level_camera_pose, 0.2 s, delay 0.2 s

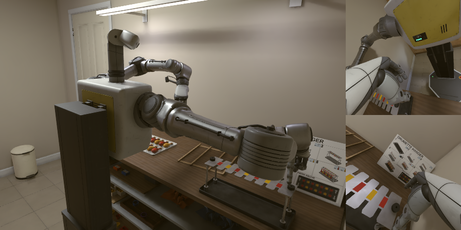R 489 468 810, -1 100 1, 66 0 75, 71, tips 9 -10 133, 16 108 136, 6 47 80, -11 43 71. L 33 304 1106, 0 100 0, 5 0 100, 35, tips 14 -25 134, 25 -77 136, 7 -76 135, -11 -44 71. Base. Camera 691, 0 27 96, 100 -2 0
R622617453499600501566500575071t500500500i500500500m500500500r500500500 L508576527500600500505500600035t500500500i500500500m500500500r500500500 B500500500

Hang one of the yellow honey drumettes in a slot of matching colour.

R621616454499600500566500575071i500505498m500499500r500500499 L507576528500600500505500600035r500500499 B501580537
